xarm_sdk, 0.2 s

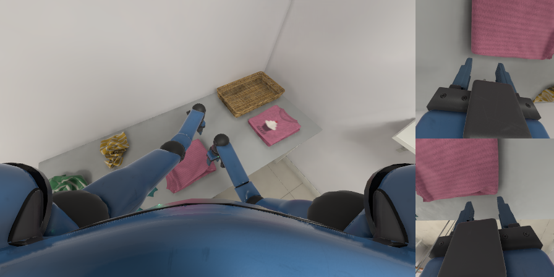R 401 -28 927, -8 15 -98, 49 -86 -17, 52. L 597 85 927, -9 14 -99, -49 85 17, 52. Base. Head 0 60. Camera 94 5 1736, 50 0 -87, 0 -100 0
right.set_servo_cartesian([400.9, -28.3, 927.3, -170.0, -0.1, 29.6])
right.set_gripper_position(467)
left.set_servo_cartesian([596.8, 84.6, 927.3, 170.3, -0.4, -150.1])
left.set_gripper_position(473)
base.move(0.0, 0.0, 0.0)
head.move(0.1, 60.0)

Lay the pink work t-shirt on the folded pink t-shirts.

right.set_servo_cartesian([402.3, -30.6, 926.5, -169.8, -0.1, 29.6])
left.set_servo_cartesian([598.2, 82.3, 926.6, 170.1, -0.4, -150.1])
base.move(0.3, -0.6, 0.0)
